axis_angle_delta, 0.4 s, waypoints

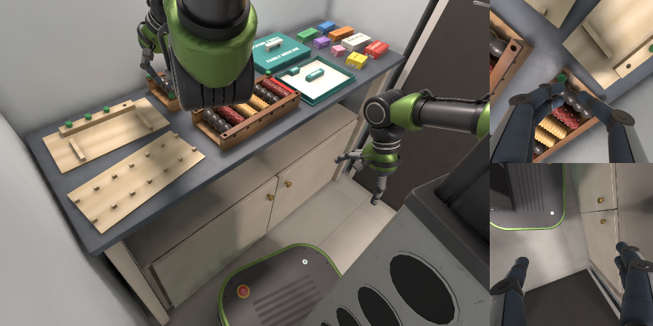R 176 -211 725, 21 3 -98, 97 10 21, 126, tips 0 -75 146, 12 74 147, -12 74 147. L 581 201 894, -1 -1 -100, 57 82 -1, 19, tips 0 18 146, 12 -18 146, -12 -18 147. Base. Camera -121 314 1350, 57 -31 -76, -43 -90 5

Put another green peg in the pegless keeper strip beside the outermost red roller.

right position: 0.0 0.0 0.0; index: 0.0 0.0 0.0; middle: 0.0 0.0 0.0
left position: 2.0 16.9 -1.1; rotation: 0.05 -0.02 1.00 4.8; gripper: 1.9; thumb: 0.0 0.0 0.0; index: 0.0 0.0 0.0; middle: 0.0 0.0 0.0
base: 0.0 0.0 0.0
